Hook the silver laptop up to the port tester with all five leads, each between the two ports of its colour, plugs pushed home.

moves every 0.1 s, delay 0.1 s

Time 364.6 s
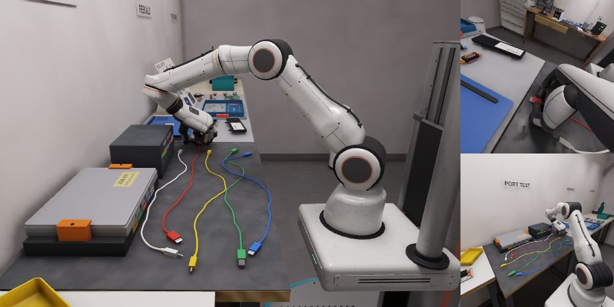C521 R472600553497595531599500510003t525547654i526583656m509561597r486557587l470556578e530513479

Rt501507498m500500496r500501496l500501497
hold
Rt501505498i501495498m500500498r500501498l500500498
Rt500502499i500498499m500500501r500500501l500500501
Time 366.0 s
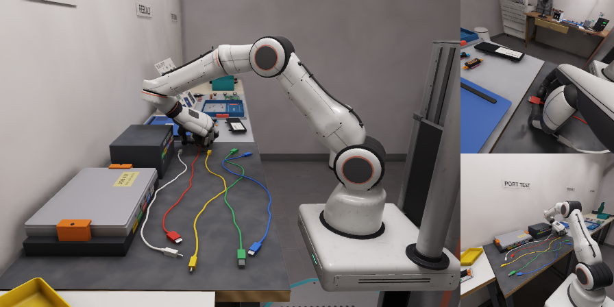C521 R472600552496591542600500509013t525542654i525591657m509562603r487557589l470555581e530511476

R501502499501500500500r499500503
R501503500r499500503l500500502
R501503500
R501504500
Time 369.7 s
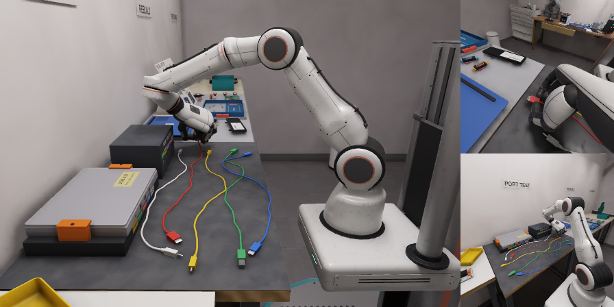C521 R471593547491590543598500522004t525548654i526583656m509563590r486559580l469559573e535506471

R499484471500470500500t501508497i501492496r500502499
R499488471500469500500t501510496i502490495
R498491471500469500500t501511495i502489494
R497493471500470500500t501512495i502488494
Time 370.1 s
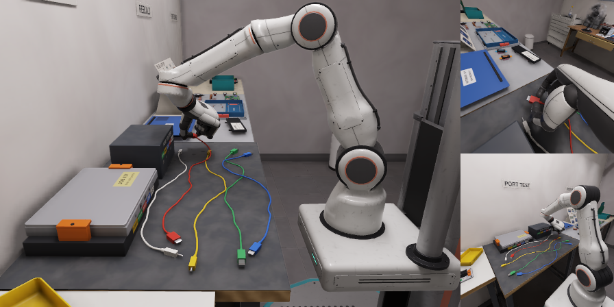C521 R469587535473590535578500563004t525548654i526583656m509564589r486561579l469559572e553493460

R497495472500470500500
R496497473499469500500t502514494i503487493
R495500474499470500500
R494503475500471500500
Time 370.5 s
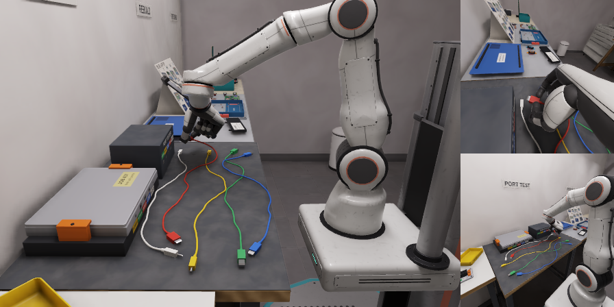C521 R467586522460590519541499591004t525548654i526583657m509564589r486561579l469559572e571487453

R492508479500476501500
R491511484499482501500
R493510492499490500500
R496506498
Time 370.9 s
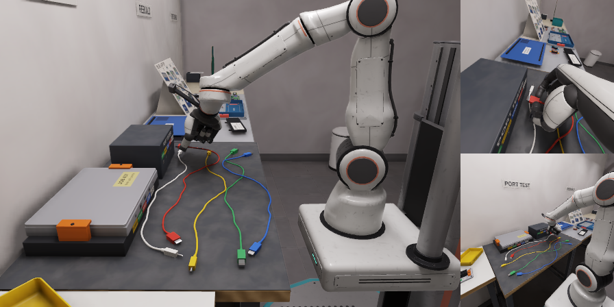C521 R463590512457590505510499599004t525548654i527583657m509564589r486561579l469559572e580486451

Rt501511495i501488494
Rt501507497i500492496
Rt501506498i500493497
hold
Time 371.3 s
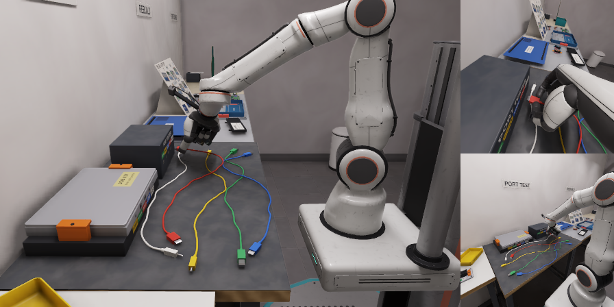C521 R462591512456590504509500600004t525548654i525583657m509564589r486561579l469559572e579486451

hold
hold
R500500501
hold
R500500501
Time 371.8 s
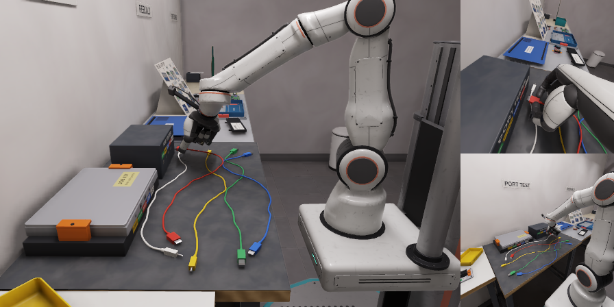C521 R462591512456590504509500600005t525548655i525583657m509564589r486561579l469559572e579486451

hold
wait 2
R498498500500498499500t501509496i502491495m500500501
R496497501500495498500t501511496i502489495r499500500
R495497501500494498500
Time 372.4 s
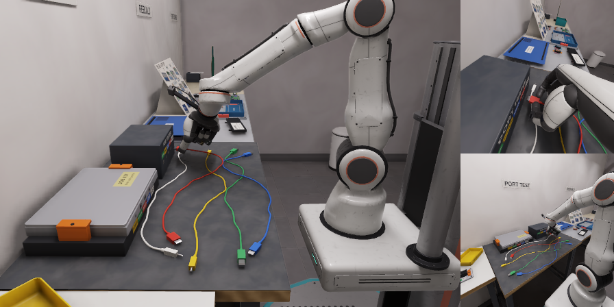C521 R462591512457590504508500600004t525548655i525583657m509564589r486561579l469559572e579486451

R496497501500494498500
R498498500t501511495i502489494m500500499r500501500
R499499500500499499500
R500499500
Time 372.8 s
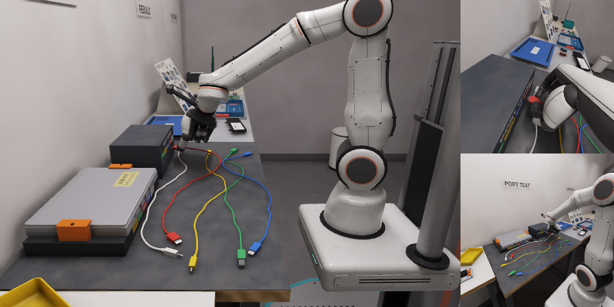C521 R460590513459591501500500600004t525548655i525583657m509564589r485561579l469559572e578486451

hold
hold
R500500500
R499500499
R498499499499500500500
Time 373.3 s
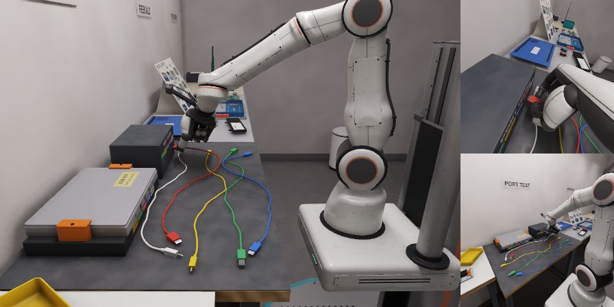C521 R460590513460592501500500600004t525548655i525583657m509564589r486561579l469559572e578486451

R498499500
R499500501
hold
R499499500
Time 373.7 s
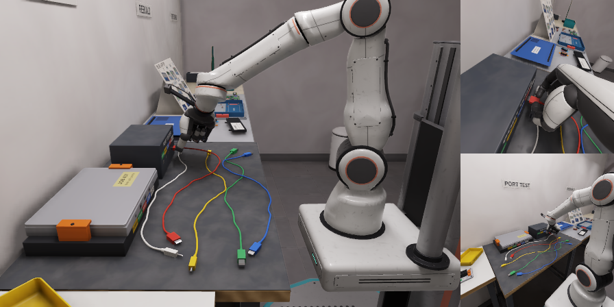C521 R459590512460592500500501600004t525548655i525583657m509564589r486561579l469559572e577486452

hold
R498499499t502513495i503487494
R498500500t502515494i503485492
R497500500t502518492i503483490
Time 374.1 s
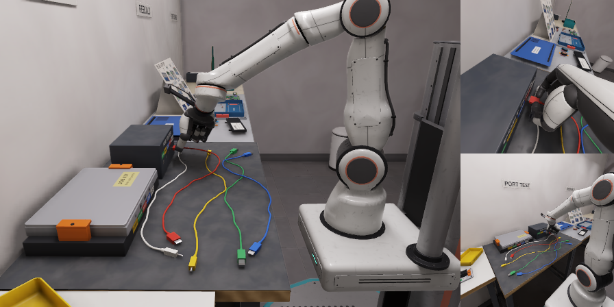C521 R459590512460592500500501600004t525548655i526583657m509564589r486561579l469559572e577486452

Rt503520491i503481489
Rt504522489i505479487
Rt504524488i505477486
R497500500
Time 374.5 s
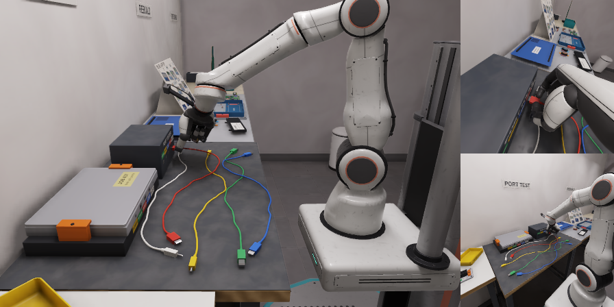C521 R458590512460592500500500600004t524548655i525583657m509564589r486561579l469559572e577486452

hold
R496499500
R496499500
hold
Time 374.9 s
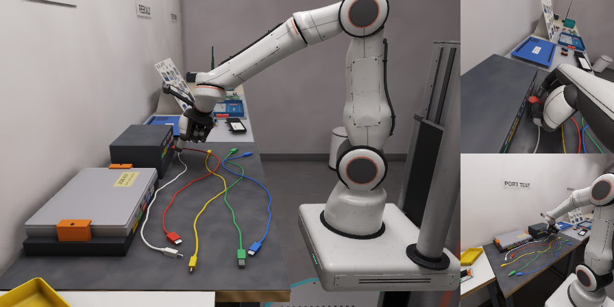C521 R458590513460592500501501600004t524548655i525583657m509564589r486561579l469559572e576487452

hold
R497500499
R496500499
R495500499
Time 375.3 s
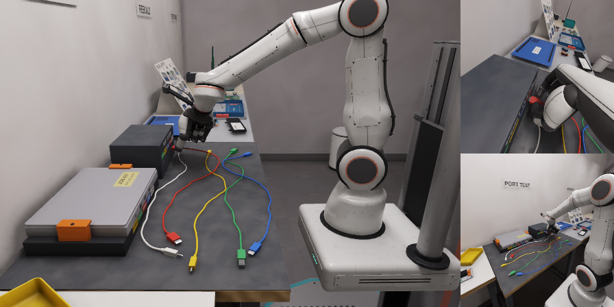C521 R458590513460592500501501600004t523548655i525583657m509564589r486561579l469559572e576487452

R495500498
R494500498
hold
hold
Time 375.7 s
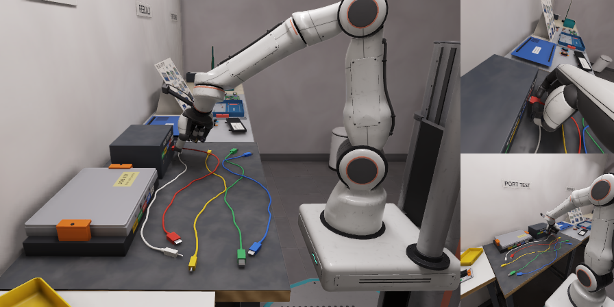C521 R457590512460592500501501600004t523548655i525583657m509564589r486561579l469559572e576487452

Rt506524487
hold
hold
R500499500t504519491i504482490
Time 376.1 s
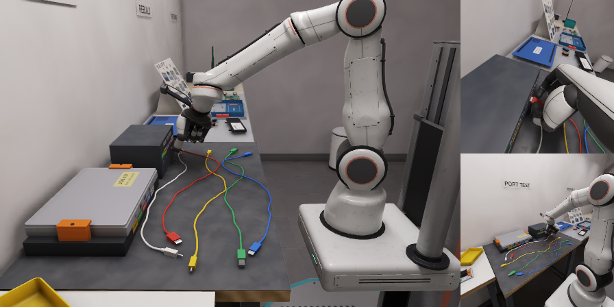C521 R456590512460592500500501600004t525548655i525582657m509564589r486561579l469559572e575487452

Rt501507497i501494497
R500500500t499500500i499501500l500500501
Rt499498500i498502500l500500501
R504500499500502499500t500497500i499502500l501500500
